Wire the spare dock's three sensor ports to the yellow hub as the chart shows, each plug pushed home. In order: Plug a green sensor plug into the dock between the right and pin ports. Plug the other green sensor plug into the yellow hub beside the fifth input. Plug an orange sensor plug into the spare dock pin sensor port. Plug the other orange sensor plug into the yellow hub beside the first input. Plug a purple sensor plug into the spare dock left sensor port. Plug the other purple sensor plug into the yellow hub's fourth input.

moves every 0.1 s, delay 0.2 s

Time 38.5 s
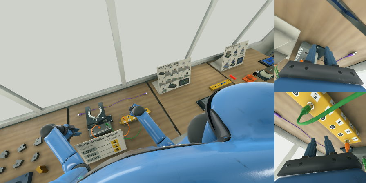C554 R489701348477585547471540413030e551654256 L383705302522596518431502573030e431653237

R516500531501494482500 L491492527496505508500
R518499532501495482500 L490493522495504509500
R519498531501495482500 L490493519494503510500
R519496531500494482500 L490493518494502510500
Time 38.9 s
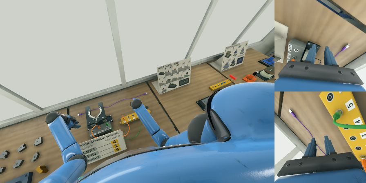C554 R496702362496588548492548412030e544654266 L378702314511599510438499579030e425650247

R519494532499494482500 L490492518494502510500
R520493531497495482500 L490492519495502509500
R520492530496496482500 L490491520495502509500
R519492529496496482500 L490491520494503509500
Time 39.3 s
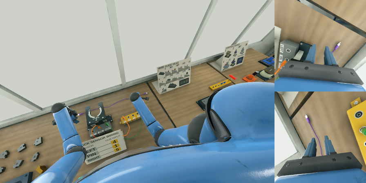C554 R506699378519586547515545412030e535652281 L373698323495600500442497581030e422645258

R519492527495495482500 L491492520494503509500
R518491525494495483500 L492493519494502508500
R517491524494495484500 L492492517494502508500
R517491522493495484500 L491492516494502508500
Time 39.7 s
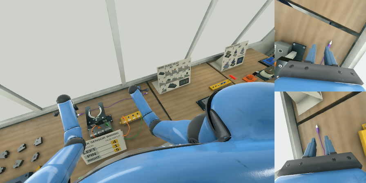C554 R513697389536583543530533411030e531649291 L370695331483598492445497584030e421642265

R516490521492495483500 L491493515494502508500
R515489519492495484500 L492493514494502508500
R515489518492495485500 L492493513494502508500
R511492513493497488500 L494495509495501506500
